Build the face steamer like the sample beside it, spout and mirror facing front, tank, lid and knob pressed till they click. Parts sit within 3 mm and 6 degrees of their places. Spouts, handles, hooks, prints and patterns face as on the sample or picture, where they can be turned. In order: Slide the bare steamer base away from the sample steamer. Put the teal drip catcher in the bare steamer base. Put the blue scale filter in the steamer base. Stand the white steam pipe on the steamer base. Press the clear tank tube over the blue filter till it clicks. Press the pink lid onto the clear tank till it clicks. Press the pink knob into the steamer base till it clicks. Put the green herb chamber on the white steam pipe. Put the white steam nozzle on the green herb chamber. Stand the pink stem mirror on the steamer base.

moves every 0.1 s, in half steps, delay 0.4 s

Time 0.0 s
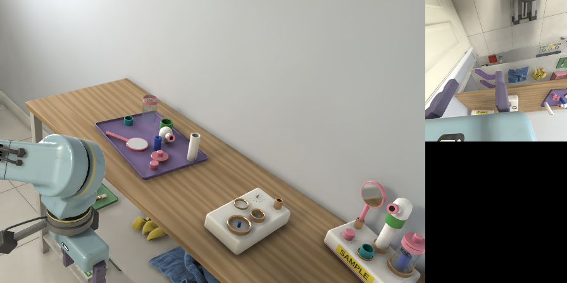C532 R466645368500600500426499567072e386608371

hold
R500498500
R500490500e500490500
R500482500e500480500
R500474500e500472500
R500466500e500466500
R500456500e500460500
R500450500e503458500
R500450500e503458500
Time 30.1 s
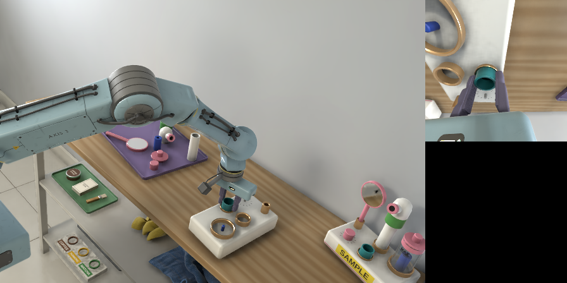C532 R538689472500600502415499553040e478597434

R496486504
R496462504
R484448521e483470502
R462454550e477468519
R446470574e474470536
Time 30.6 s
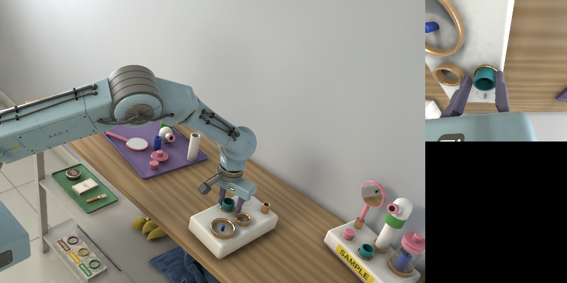C532 R538689472500600502415499553044e478597434

R440486582
R440496582499502501491
R437502582
R436504583
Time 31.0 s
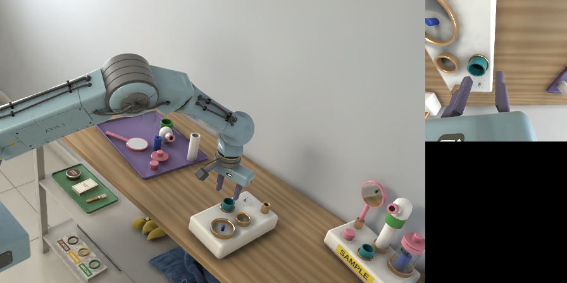C532 R533680478500600502415499553044e474591435

R439504583
R440506582
R439506583
R439506583
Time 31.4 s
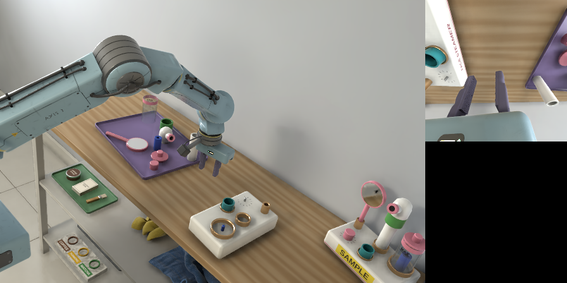C532 R520679496499600501416499554035e468588446

R439506583
R439506583e475518552
R439510583e475522552
R440514579e472526554
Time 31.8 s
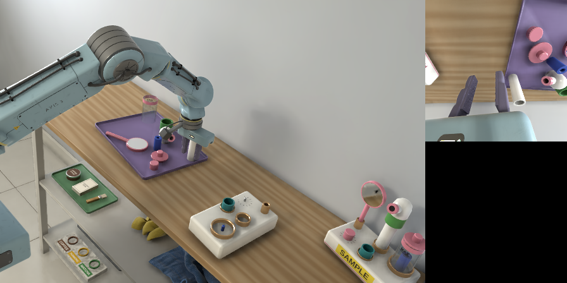C532 R504680517499600501416499554035e460588461

R440520579500500500500e470532556
R450526567
R471528542
R487524518
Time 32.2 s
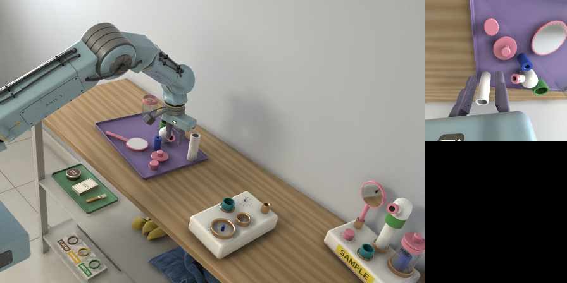C532 R492681533499600500416499554035e456592470

R494516506
R499508501
R500504500
hold
